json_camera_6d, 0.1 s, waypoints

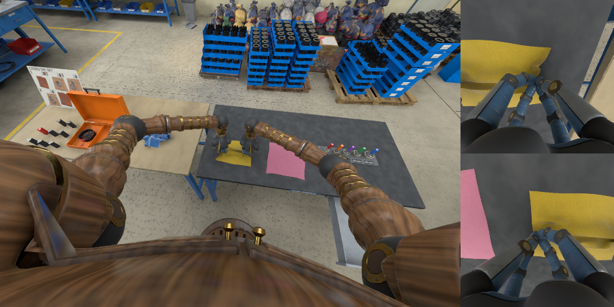R 133 -11 1050, 6 51 86, -62 -66 43, 0, tips 0 -4 181, 13 1 180, 2 16 177, -12 3 180. L -65 -31 1063, -6 49 87, -78 51 -35, 2, tips 0 8 182, 16 -1 180, 1 -13 180, -9 -3 180. Base. Camera 1744, 0 -50 -86
{"right": {"position": [0.133, -0.011, 1.050], "rotation": [-0.783, 0.559, -0.273, -0.619, -0.658, 0.429], "gripper": 0.000, "thumb": [0.000, -0.004, 0.181], "index": [0.013, 0.001, 0.180], "middle": [0.002, 0.016, 0.177], "ring": [-0.012, 0.003, 0.180]}, "left": {"position": [-0.065, -0.031, 1.063], "rotation": [0.618, 0.701, -0.356, -0.783, 0.515, -0.348], "gripper": 0.002, "thumb": [0.000, 0.008, 0.182], "index": [0.016, -0.001, 0.180], "middle": [0.001, -0.013, 0.180], "ring": [-0.009, -0.003, 0.180]}, "base": [0.000, 0.000, 0.000]}

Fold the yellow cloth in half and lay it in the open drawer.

{"right": {"position": [0.132, -0.025, 1.026], "rotation": [-0.783, 0.558, -0.275, -0.619, -0.656, 0.431], "gripper": 0.000, "thumb": [0.000, 0.015, 0.171], "index": [-0.010, 0.000, 0.165], "middle": [0.000, 0.000, 0.167], "ring": [0.012, 0.000, 0.165]}, "left": {"position": [-0.063, -0.045, 1.038], "rotation": [0.619, 0.700, -0.355, -0.783, 0.516, -0.347], "gripper": 0.001, "thumb": [0.000, -0.012, 0.170], "index": [-0.008, 0.000, 0.166], "middle": [0.000, 0.009, 0.165], "ring": [0.016, 0.000, 0.165]}, "base": [0.000, 0.000, 0.000]}
